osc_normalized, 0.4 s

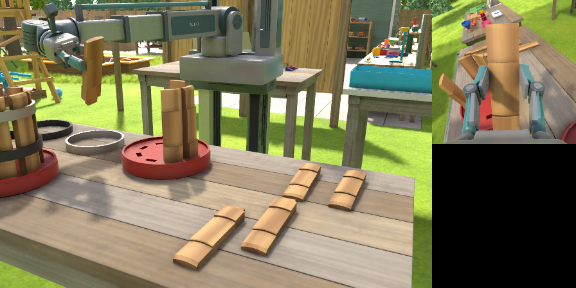R 788 -2 269, 22 95 -22, 94 -27 -22, 43. Base. Camera 1505 651 372, -86 -39 -32, -42 91 0

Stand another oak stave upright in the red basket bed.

[-0.315, 0.044, -0.252, 0.349, -0.202, 0.146, 0.30, 0.000, 0.000, 0.000]
